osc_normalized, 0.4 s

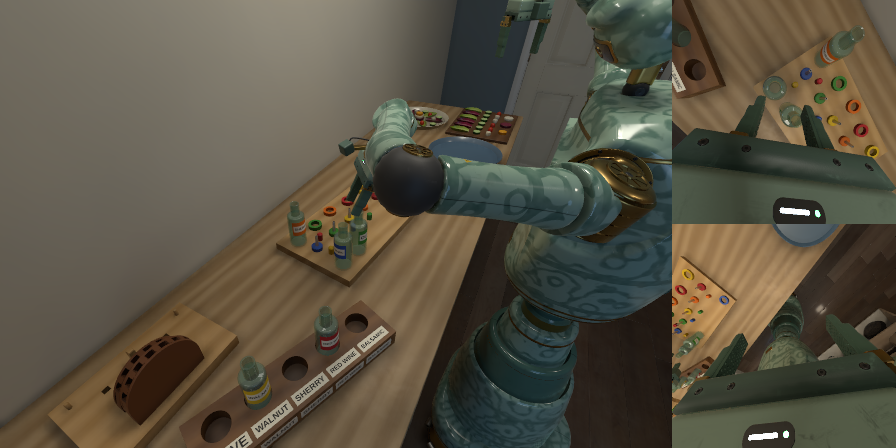R 310 -303 461, 0 0 -100, -56 -83 0, 110. L 482 256 207, 29 27 -92, 69 -72 0, 50. Base. Camera 131 814 653, 47 -64 -61, -82 -58 -2

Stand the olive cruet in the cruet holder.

[0.001, -0.002, -0.001, 0.000, 0.000, 0.000, -1.00, 0.020, -0.177, -0.064, 0.009, -0.009, 0.051, 0.08, 0.000, 0.000, 0.000]
